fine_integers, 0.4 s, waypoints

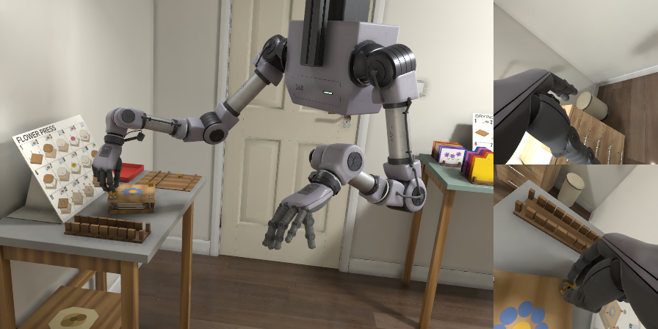R 547 -412 95, -15 -14 -98, 75 63 -21, 13, tips 15 33 124, 22 61 126, 5 61 125, -11 40 66, -27 37 60. L 419 324 179, 23 18 -96, -97 9 -22, 96, tips 15 12 123, 26 -105 124, 5 -106 125, -16 -106 122, -40 -102 103. Base. Camera 1037 985 606, -57 -77 -28, -81 58 6
54727,-41246,9492,-12863,-27643,2940,1344,1517,3270,12435,2169,6107,12552,500,6121,12512,-1130,4001,6611,-2698,3734,5989,41876,32438,17932,-19422,20794,-452,9600,1502,1199,12308,2592,-10542,12444,500,-10619,12530,-1612,-10634,12168,-3972,-10202,10319,0,0,0

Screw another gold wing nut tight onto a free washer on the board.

54519,-41404,9624,-4892,-30546,3060,1370,1523,3248,12439,2138,6045,12547,500,6079,12522,-1153,3997,6521,-2725,3728,5998,41919,32442,17967,-19468,20804,-518,9600,1500,1196,12309,2592,-10541,12444,500,-10618,12530,-1612,-10633,12168,-3972,-10202,10319,-16,7,-1
